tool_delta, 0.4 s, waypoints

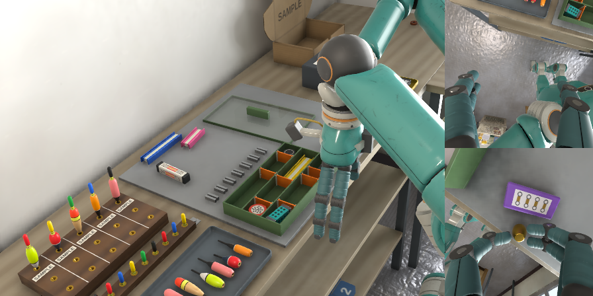R 262 826 1177, -1 100 0, -16 0 99, 22, tips 0 -20 129, 12 19 131, -12 19 131. L 130 568 666, 0 100 0, 43 0 90, 126, tips 0 75 145, 12 -74 147, -12 -74 147. Base. Camera 1626, -5 56 83, 100 9 0

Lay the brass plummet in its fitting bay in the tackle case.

R500500501500500500492t500504498i500495499m500494499 L500500500 B500500500
